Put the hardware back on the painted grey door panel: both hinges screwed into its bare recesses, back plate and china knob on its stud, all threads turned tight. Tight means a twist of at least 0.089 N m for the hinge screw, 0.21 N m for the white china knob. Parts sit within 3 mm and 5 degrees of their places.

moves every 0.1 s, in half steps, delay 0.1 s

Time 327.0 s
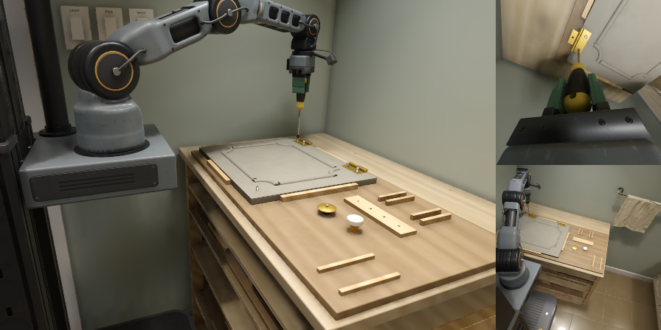C519 R544539544500600500436500423033e480485489

R503502499500614500500
R503502499498614499500
R503500499498612499500
R503500499498614499500
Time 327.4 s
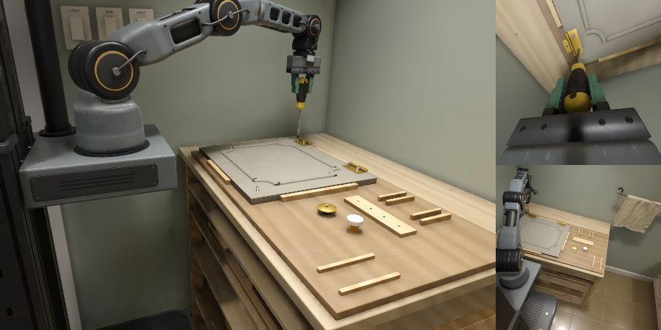C519 R545539544500600499400500498033e481487489

R502500497499614497500
R502500497499604497500
R501494498501566498500
R503488499501516498500
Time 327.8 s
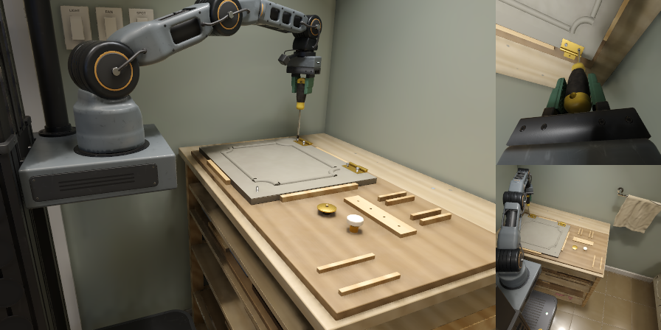C519 R545539544499600500423500564033e481486489

R502488501501464498500
R499496502500424500500
R498500503499400502500
R498498503501390503500
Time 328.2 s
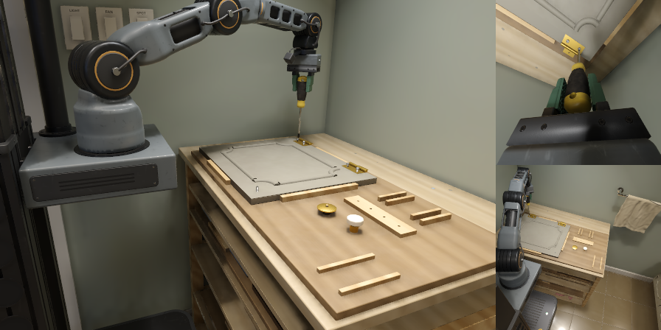C519 R545537544500600500402500520033e481486489

R496498502502388501500
R497500501502386501500
R496500500502384501500
R496500500502384501500
